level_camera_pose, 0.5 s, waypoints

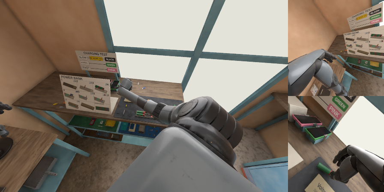R -152 663 631, 0 100 0, -7 0 100, 27, tips 17 25 124, 25 68 124, 6 68 124, -13 40 67. L -467 291 148, 0 100 0, 70 0 -72, 96, tips 17 13 122, 29 -106 123, 6 -107 125, -18 -107 121. Base. Head -44 49. Camera 1579, 0 75 66, 100 0 0
R462666408500600500493500600027t500500500i500500500m500500500r500500500 L383573287500600500570500428096t500500500i500500500m500500500r500500500 B500500500 E500500

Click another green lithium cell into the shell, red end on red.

R460674407500600500491500600022t500504500i500499500m500498500
